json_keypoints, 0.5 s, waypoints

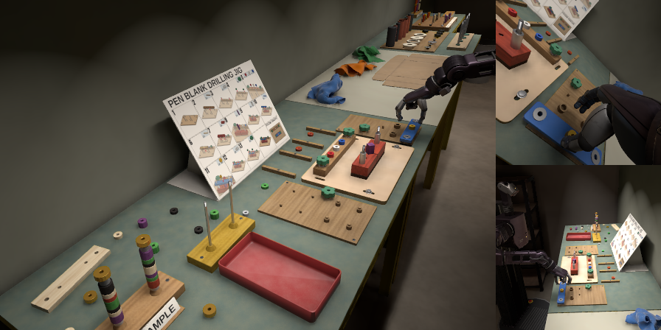R 517 -271 61, 0 0 -100, 96 29 0, 49, tips 12 8 105, 20 70 105, 6 70 105, -8 34 50, -18 34 45. Base. Camera -35 866 588, 67 -54 -51, -65 -76 -5
{"arm": {"points": [516.3, -270.9, 181.2, 483.8, -281.0, 61.2, 549.6, -261.1, 61.3], "thumb": [12.5, 8.3, 104.7], "index": [20.1, 69.6, 105.2], "middle": [5.5, 69.8, 105.4], "ring": [-7.9, 34.3, 50.2], "little": [-18.3, 34.0, 45.2]}, "base": [0.0, 0.0, 0.000]}

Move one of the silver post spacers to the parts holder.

{"arm": {"points": [518.3, -118.9, 231.0, 485.2, -129.2, 111.0, 551.8, -109.0, 111.0], "thumb": [12.5, 8.2, 104.7], "index": [20.0, 70.4, 105.2], "middle": [5.5, 70.6, 105.4], "ring": [-8.0, 34.2, 54.6], "little": [-18.0, 33.0, 49.8]}, "base": [-0.1, 0.1, 0.000]}
